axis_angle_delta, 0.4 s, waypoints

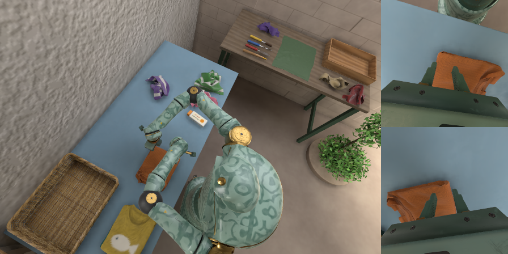R 488 -185 78, 0 0 -100, -18 -98 0, 39. L 339 -153 81, 0 0 -100, 17 98 0, 38. Base. Camera 303 151 1148, 1 -44 -90, -96 -26 12

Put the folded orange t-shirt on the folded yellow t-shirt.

right position: -0.3 -0.2 -1.5; rotation: 0.99 -0.17 0.00 1.7
left position: 0.0 -0.3 -1.5; rotation: 0.99 -0.16 -0.01 1.7
base: 0.0 0.0 0.0
